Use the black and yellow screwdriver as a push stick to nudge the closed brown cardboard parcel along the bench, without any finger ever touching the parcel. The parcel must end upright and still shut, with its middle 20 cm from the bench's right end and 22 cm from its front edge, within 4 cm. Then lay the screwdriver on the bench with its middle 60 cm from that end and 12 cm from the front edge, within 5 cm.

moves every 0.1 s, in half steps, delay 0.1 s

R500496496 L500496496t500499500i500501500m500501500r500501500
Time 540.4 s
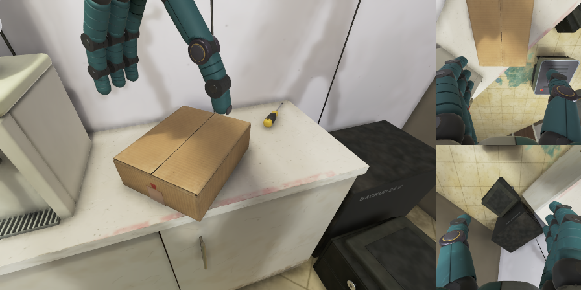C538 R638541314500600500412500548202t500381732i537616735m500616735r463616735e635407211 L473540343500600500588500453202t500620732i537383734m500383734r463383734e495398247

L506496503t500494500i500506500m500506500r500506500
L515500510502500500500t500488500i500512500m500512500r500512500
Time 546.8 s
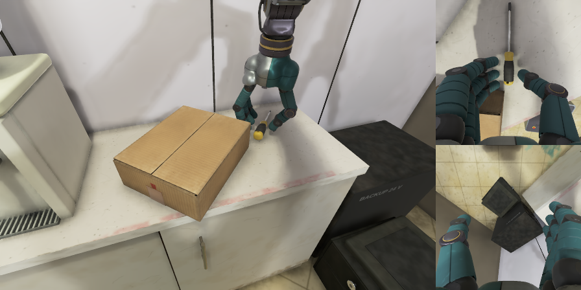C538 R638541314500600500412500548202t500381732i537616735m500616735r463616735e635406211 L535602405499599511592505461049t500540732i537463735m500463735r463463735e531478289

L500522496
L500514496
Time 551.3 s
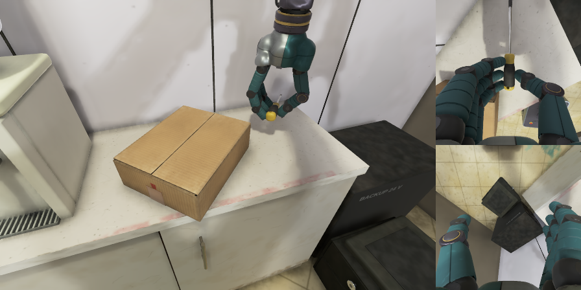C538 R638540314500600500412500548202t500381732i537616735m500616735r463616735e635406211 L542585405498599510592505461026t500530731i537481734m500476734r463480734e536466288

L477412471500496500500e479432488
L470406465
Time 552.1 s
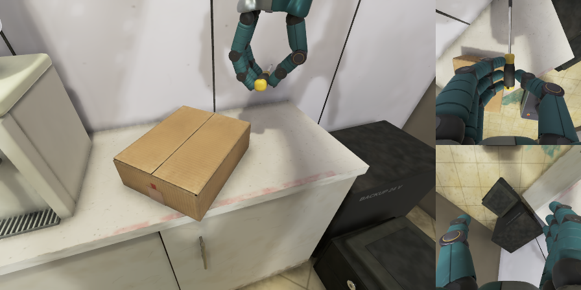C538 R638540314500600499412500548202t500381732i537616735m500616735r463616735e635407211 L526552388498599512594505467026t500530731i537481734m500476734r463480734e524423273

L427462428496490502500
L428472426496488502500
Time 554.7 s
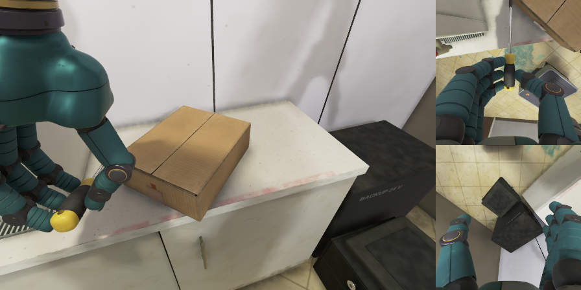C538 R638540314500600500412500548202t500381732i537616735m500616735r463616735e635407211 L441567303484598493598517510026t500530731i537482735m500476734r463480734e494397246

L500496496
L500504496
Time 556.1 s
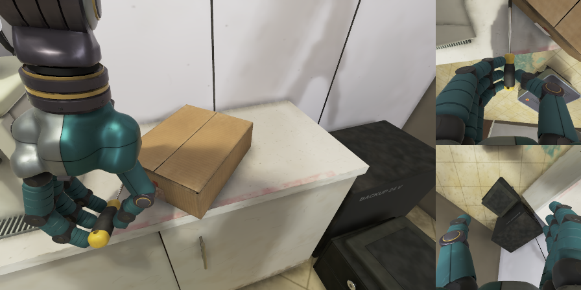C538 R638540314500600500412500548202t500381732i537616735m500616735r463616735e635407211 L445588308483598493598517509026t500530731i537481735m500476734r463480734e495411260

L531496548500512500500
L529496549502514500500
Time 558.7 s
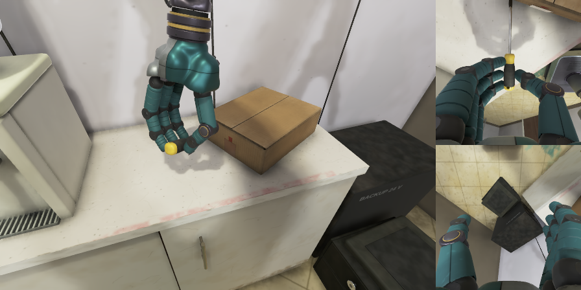C538 R638540314500600500412500548202t500381732i537616735m500616735r463616735e635406211 L474582360482598488582508443026t500530731i537482734m500476734r463480734e507435277

L516496518502508500500
hold
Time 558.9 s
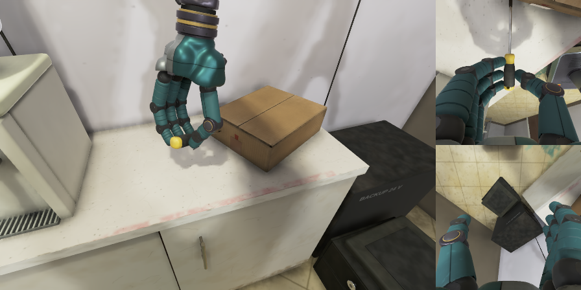C538 R638541314500600500412500548202t500381732i537616735m500616735r463616735e635406211 L478582364482597487578507438026t500530731i537482734m500476734r463480734e509440280

hold
hold
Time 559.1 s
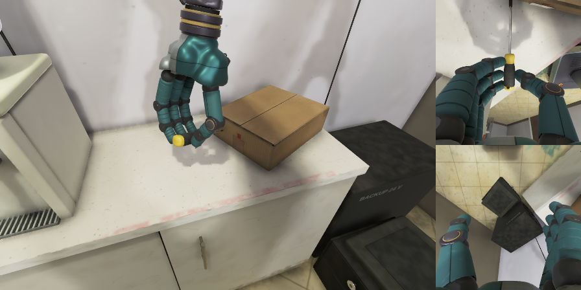C538 R638540314500600500412500548202t500381732i537616735m500616735r463616735e635406211 L478582365481597488577507437026t500530731i537482734m500476734r463480734e509439280

hold
L491492489
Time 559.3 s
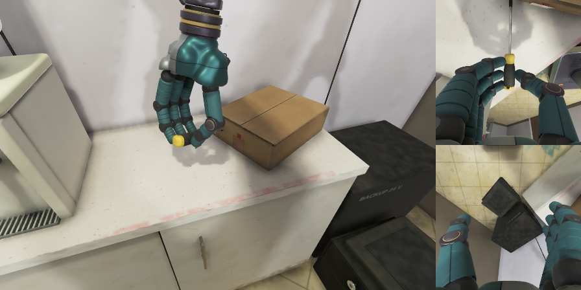C538 R638540314500600500412500548202t500381732i537616735m500616735r463616735e635406211 L478582365481598488578507437026t500530731i537482734m500476734r463480734e509439279

L482490480
L467490468502500498500e469486489
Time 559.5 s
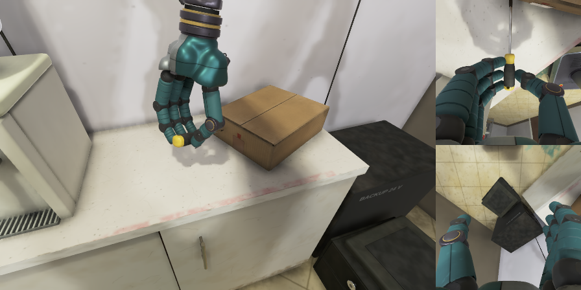C538 R638541314500600500412500548202t500381732i537616735m500616735r463616735e635407211 L477582363481598488578508437026t500530731i537482734m500476734r463480734e508437278

L454492457505500494500e456476481
L440502443511500487500e435458465
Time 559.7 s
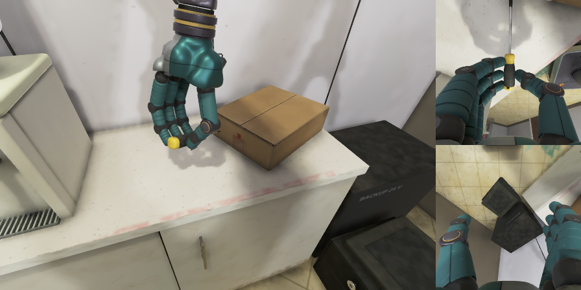C538 R638541314500600500412500548202t500381732i537616735m500616735r463616735e635407211 L474582361481598489578508437026t500530731i537482734m500476734r463480734e506435277

L433514434518500482500e411454452
L429530430522500478500m500513495e397464447
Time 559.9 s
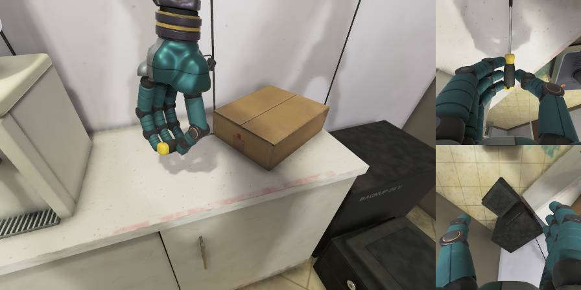C538 R638540314500600500412500548202t500381732i537616735m500616735r463616735e635407211 L466583354487599495578507437026t500530731i537482734m500476734r463480734e495427270

L433542430525500477500e403482451
L438548437522500478500e406502460
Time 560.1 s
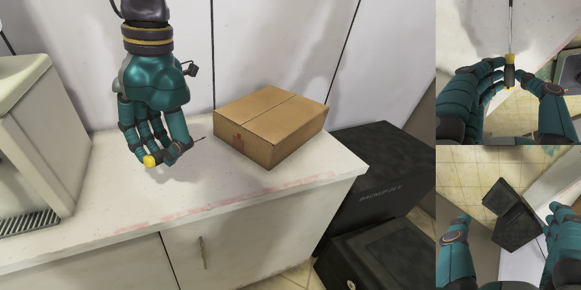C538 R638540314500600500412500548202t500381732i537616735m500616735r463616735e635407211 L460586349492600501578507437026t500530731i537482734m500476734r463480734e489425267

L445550448516498484500e409522468
L465552466509498489500
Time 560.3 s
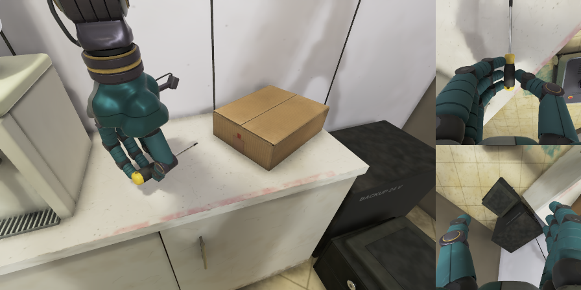C538 R638540313500600500412501548202t500381732i537616735m500616735r463616735e635407211 L454592342500600510578507438026t500530731i537482734m500476734r463480734e480423262

R502498498 L484550480
R502498498 L495538491
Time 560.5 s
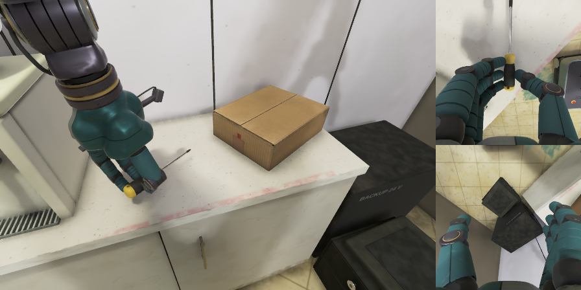C538 R638540314500600500412500548202t500381732i537616735m500616735r463616735e635407211 L450600338504599514578505438026t500530731i537482734m500476734r463480734e470428260

L498524496
L502516496
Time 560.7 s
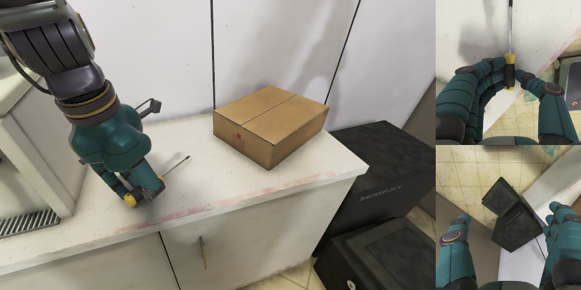C538 R638541314500600500412500548202t500381732i537616735m500616735r463616735e635407212 L449604338504599514579505438026t500530731i537482734m500476734r463480734e469431261

L502510498
R500496496
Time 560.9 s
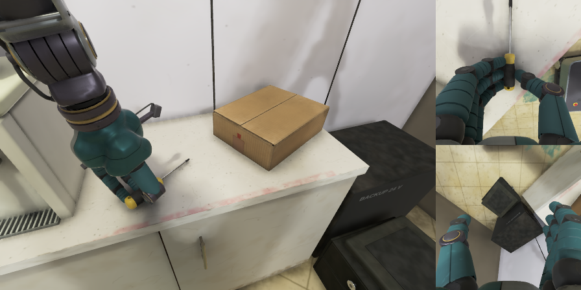C538 R638540314500600500412500548202t500381732i537616735m500616735r463616735e635407211 L449605338504599514579505438026t500531731i537482734m500476733r463481733e470431261

L502506496
L502506496
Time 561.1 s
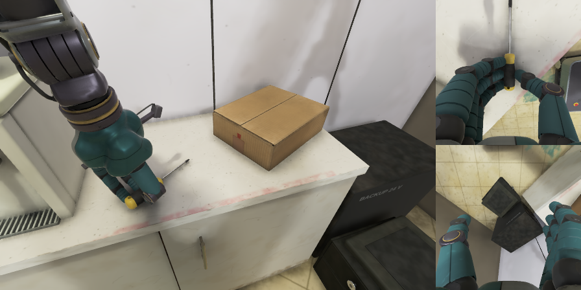C538 R638540314500600500412500548202t500381732i537616735m500616735r463616735e635407211 L449606338503599513579506438026t500531731i537482734m500476733r463481733e470431262

hold
L502506496t500482494i500511496m500509497r500507499
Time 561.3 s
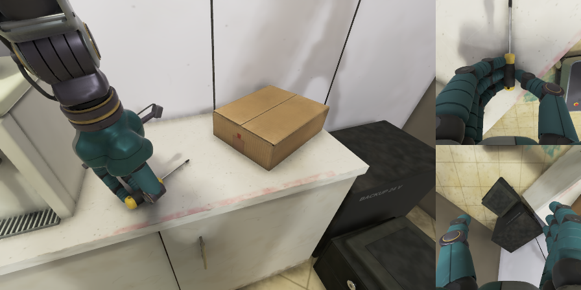C538 R638541314500600500412500548202t500381732i537616735m500616735r463616735e635407211 L449606338503599513579506438026t500531731i537482734m500476733r463481733e471431262

Lt500494498i500504499m500503499r500503500
Lt500501500i500499500m500499500r500499500
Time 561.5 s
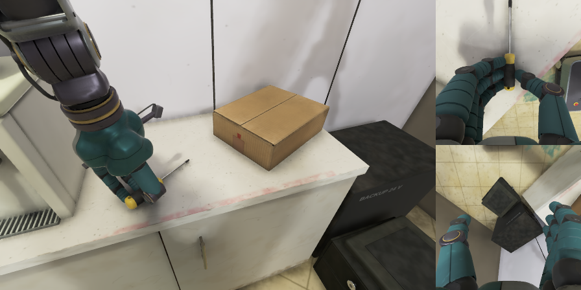C538 R638540314500600500412500548202t500381732i537616735m500616735r463616735e635407211 L449606338503599513579506438026t500531731i537482734m500476733r463481733e471431262

Lt500501500i500499500m500499500
Lt500502500i500498499m500498500r500497500
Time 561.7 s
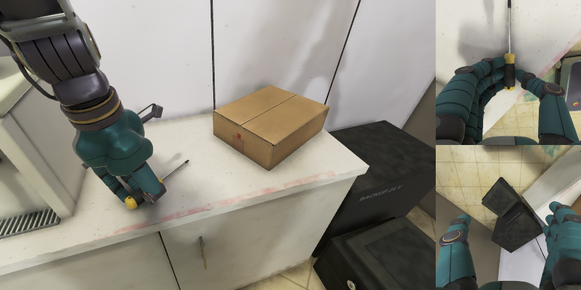C538 R638541314500600500412500548202t500381732i537616735m500616735r463616735e635407211 L449606338503599513579505438029t500532731i537480735m500475734r463481733e470431262

Lt500503500i500498499m500498499r500497500
Lt500507500i500493499m500494500r500491501
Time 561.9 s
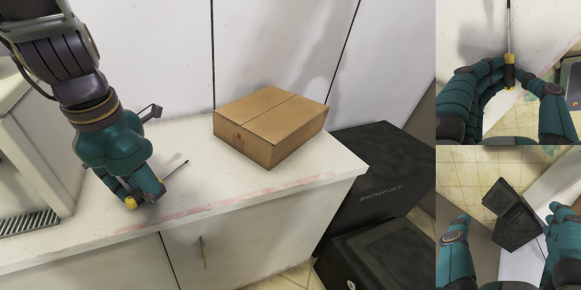C538 R638540314500600500412500548202t500381732i537616735m500616735r463616735e635407212 L449606338504599513579505438030t500532731i537479734m500474734r463480732e470432262

Lt500513501i500484500m500490501r500481502
Lt500514501r500478503
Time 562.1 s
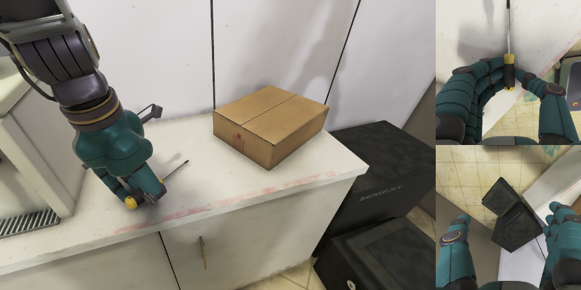C538 R638541314500600500412500548202t500381732i537616735m500616735r463616735e635407212 L449606338504599513579505438037t500535730i537473734m500469734r463476732e470432262

Lt500514502i500491501r500478503
L502504496t500512502r500483503
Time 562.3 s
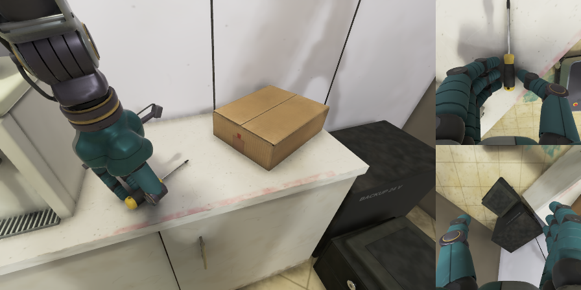C538 R638540314500600500412500548202t500381732i537616735m500616735r463616735e635407212 L449606338504599513579505439049t500542731i537464734m500464734r463465733e470432261

L500494496t500504501r500492502
L500482496t500499500i500501499m500501500r500499501
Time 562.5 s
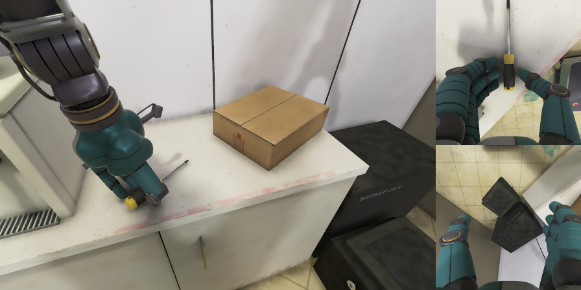C538 R638540314500600500412500548202t500381732i537616735m500616735r463616735e635407211 L449606338504599513579505439052t500545731i537463735m500464734r463459734e470432262

L500462498t500488498i500505499m500505499r500507499
L504442496t500480495i500509498m500509498r500512498
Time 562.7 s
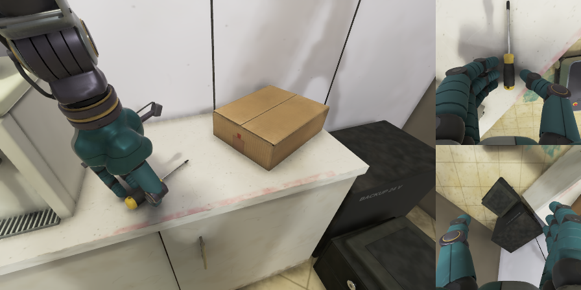C538 R638541314500600500412500548202t500381732i537616735m500616735r463616735e635407211 L449604338504599514579505438052t500545732i537464734m500464734r463458735e470430261

L511426491t500500501i500498500m500498500r500501500
R502496496 L519416490t500502502i500497501m500496501r500499501
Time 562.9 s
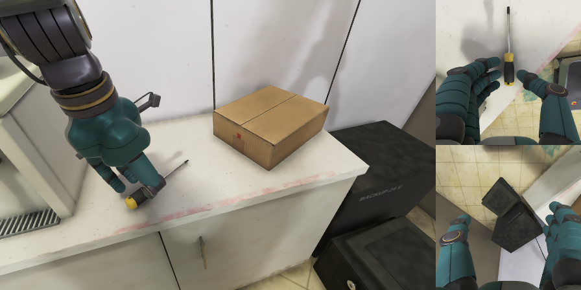C538 R638540314500600500412500548202t500381732i537616735m500616735r463616735e635407211 L450595337504599515579506439035t500533729i537469733m500470733r463465733e472423257

L528412487i500494501m500494501r500498501
L530414485t500502501
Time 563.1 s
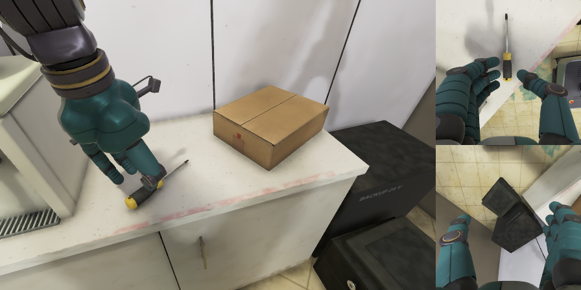C538 R638540314500600500412500548202t500381732i537616735m500616735r463616735e635407211 L452588336504599515579506439045t500538731i537465734m500465734r463462734e473419255

L528424487
L521438488
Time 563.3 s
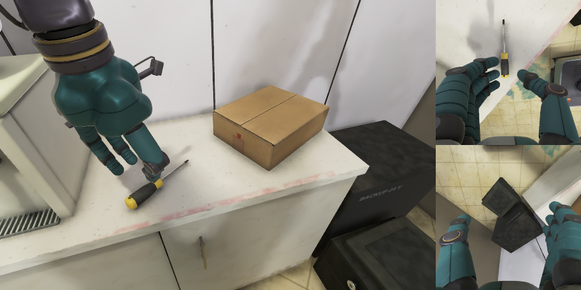C538 R638540314500600500412500548202t500381732i537616735m500616735r463616735e635407211 L455579335504599515579507439047t500539732i537463734m500464734r463463734e476412251

L515456492
L513470495
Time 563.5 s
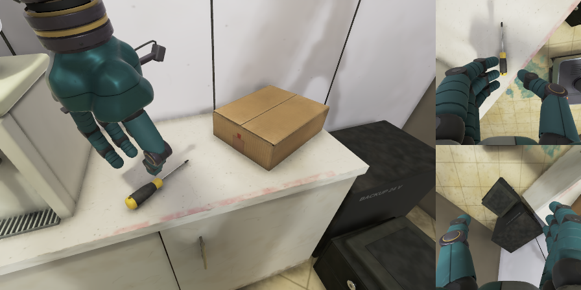C538 R638540314500600500412500548202t500381732i537616735m500616735r463616735e635407212 L457572334504599515579506439047t500539732i537463734m500464734r463463734e479406247

L506484497
hold
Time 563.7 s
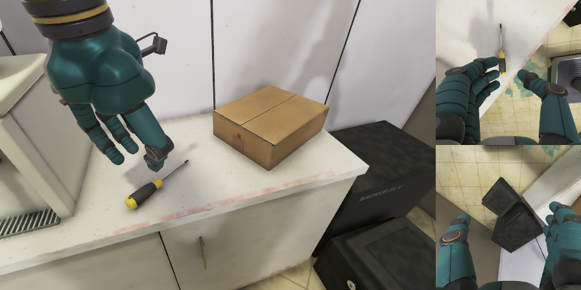C538 R638541314500600500412500548202t500381732i537616735m500616735r463616735e635407212 L458571334504599514579506439047t500539732i537463734m500464734r463463734e479405246

L500496498
hold
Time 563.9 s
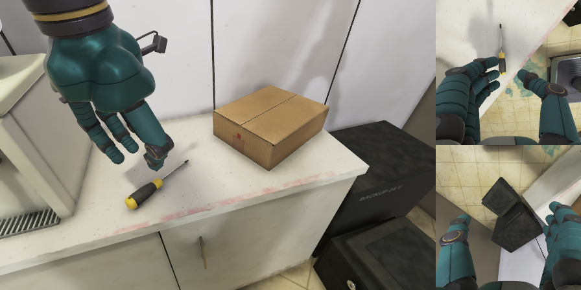C538 R638540314500600500412500548202t500381732i537616735m500616735r463616735e635407211 L458571334504599514579505439047t500539732i537463734m500464734r463463734e479405246

hold
hold
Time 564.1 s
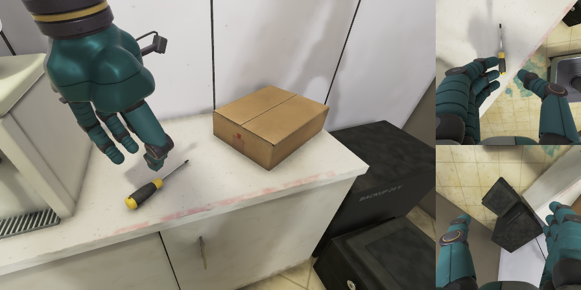C538 R638540314500600500412500548202t500381732i537616735m500616735r463616735e635407211 L458571334504599514579505438047t500539732i537463734m500464734r463463734e479405246

hold
hold
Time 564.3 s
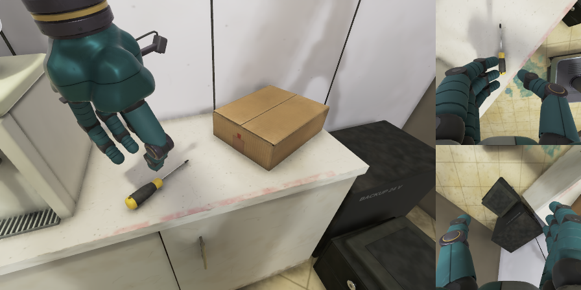C538 R638540314500600500412500548202t500381732i537616735m500616735r463616735e635407211 L458571334504599514579505438047t500539732i537463734m500464734r463463734e479405246

hold
hold
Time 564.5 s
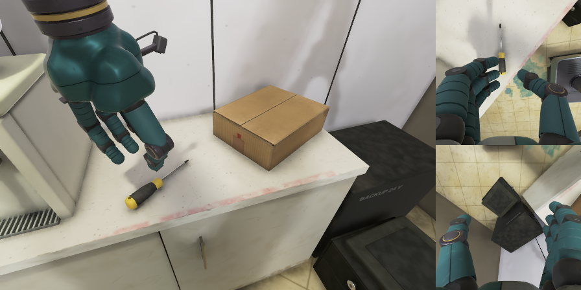C538 R638540314500600500412500548202t500381732i537616735m500616735r463616735e635407211 L458571334504599514579505438047t500539732i537463734m500464734r463463734e479405246

hold
hold
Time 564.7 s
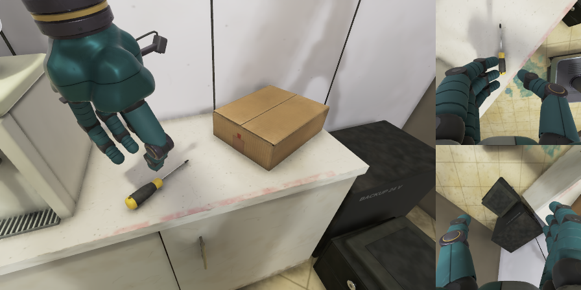C538 R638540314500600500412500548202t500381732i537616735m500616735r463616735e635407211 L458571334504599514579505438047t500539732i537463734m500464734r463463734e479405246

done
